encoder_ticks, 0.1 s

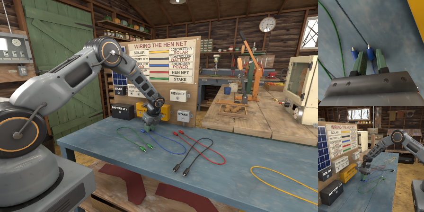R joints 14 49 85 27 45 -98, 599 -69 18, 14 29 -95, 91 -42 1, 27. Torso joints 485. Base. Camera -89 -457 375, 87 41 -28, 43 -90 -1
2204,2611,3013,2354,2558,934,27,485,0,0,2048

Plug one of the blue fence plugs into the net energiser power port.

2203,2612,3011,2350,2561,939,27,485,0,0,2048
